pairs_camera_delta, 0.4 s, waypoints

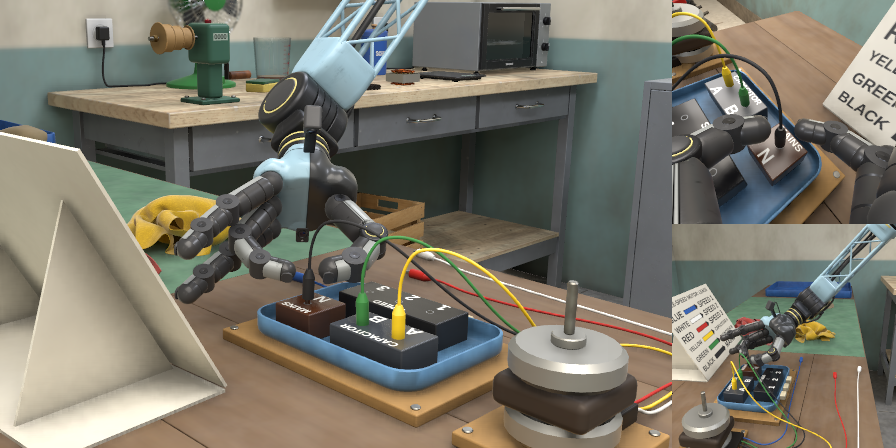R -29 50 833, 4 65 -76, -100 -3 -7, 22, tips 0 -25 158, 30 112 166, 0 20 161, -30 115 165. Base. Camera 333, 1 -97 -25

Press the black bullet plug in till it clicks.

position x=+0 y=+0 z=+0 grip=-4 thumb thumb_x=+0 thumb_y=+4 thumb_z=+0 index index_x=+0 index_y=+11 index_z=-9 middle middle_x=+0 middle_y=-2 middle_z=-1 ring ring_x=+0 ring_y=+9 ring_z=-8 | base forward=+0 left=+0 turn_left=+0.0
